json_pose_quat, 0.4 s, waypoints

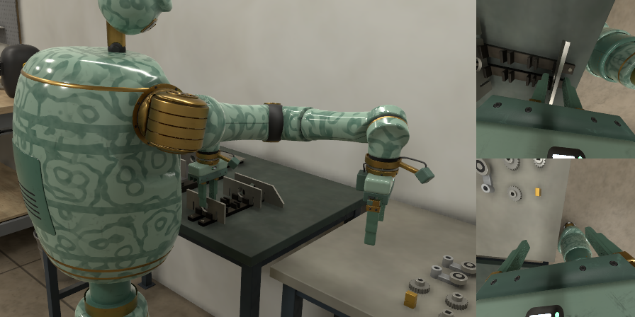R 392 -446 188, 0 0 -100, -86 -50 0, 110. L 344 93 61, 1 0 -100, -99 -17 -1, 28. Base. Camera -423 -1029 650, 58 75 -32, 80 -61 3
{"right": {"position": [0.392, -0.446, 0.188], "rotation": [0.001, -0.867, 0.498, -0.002], "gripper": 0.110}, "left": {"position": [0.344, 0.093, 0.061], "rotation": [0.003, -0.766, 0.643, -0.003], "gripper": 0.028}, "base": [0.000, 0.000, 0.000]}

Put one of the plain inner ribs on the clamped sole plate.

{"right": {"position": [0.392, -0.446, 0.189], "rotation": [0.001, -0.870, 0.493, -0.002]}, "left": {"position": [0.344, 0.093, 0.049], "rotation": [0.004, -0.768, 0.640, -0.005]}}
